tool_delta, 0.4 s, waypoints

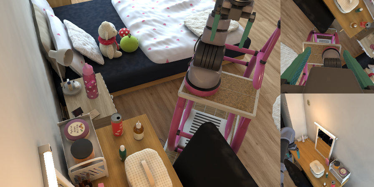R 281 510 673, 0 100 0, -92 0 39, 80. Camera 1978, 0 75 66, 100 -1 0

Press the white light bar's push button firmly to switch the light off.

R513508507495502499460
